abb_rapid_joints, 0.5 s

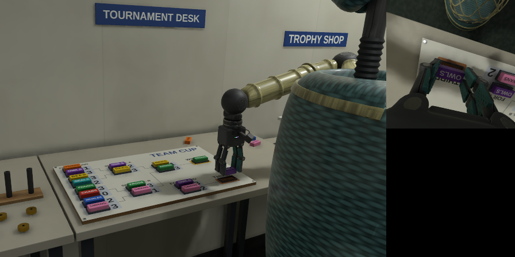R joints 110 53 67 134 94 77 89, 528 -165 49, 0 0 -100, 19 98 0, 55. Torso joints 547. Base. Camera -266 729 545, 71 -64 -29, -66 -75 5
MoveAbsJ [109.9,52.8,67.2,134.0,93.7,77.0,89.2], vmax, fine, tool0;
g_MoveTo 55.0;
Set_torso [547.5];
Set_base [0.0,0.0,0.0];

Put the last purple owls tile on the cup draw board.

MoveAbsJ [108.9,52.6,66.3,133.9,92.1,76.1,90.0], vmax, fine, tool0;
g_MoveTo 44.2;
Set_base [-0.1,0.0,0.0];
